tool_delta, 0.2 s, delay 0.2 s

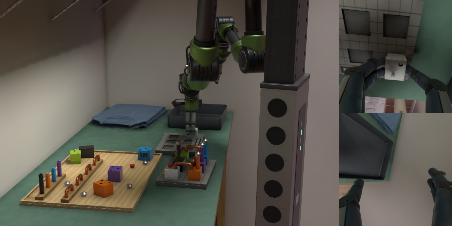R 201 387 2353, -21 67 71, -18 -74 64, 126, tips 0 -75 146, 12 74 147, -12 74 147. L 92 612 2091, 0 100 -1, 16 1 99, 33, tips 0 25 145, 12 -25 146, -12 -25 146. Base. Camera 1481, 0 25 97, 100 0 0

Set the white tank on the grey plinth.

R500500500t500500500i500500500m500500500 L500500501500500500508t500505500i500496500m500496500
